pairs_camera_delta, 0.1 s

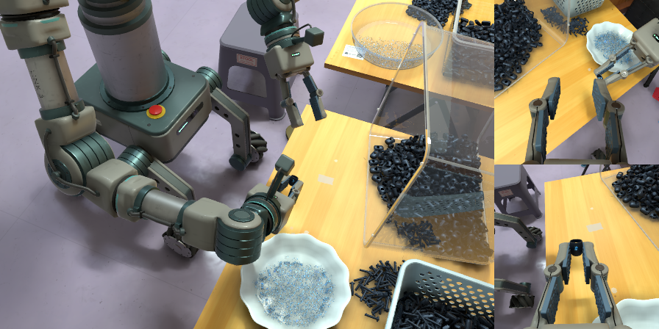R 80 40 896, 42 -31 85, 86 43 -27, 14. L 111 -90 883, 32 95 3, -87 30 -40, 40. Camera 841, -3 -59 -81

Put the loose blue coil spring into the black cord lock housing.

R: position x=-5 y=+6 z=+14 rotation rx=-13.5 ry=-3.9 rz=-0.4 grip=-14 | L: position x=+9 y=-24 z=+16 rotation rx=+13.3 ry=-4.2 rz=+2.5
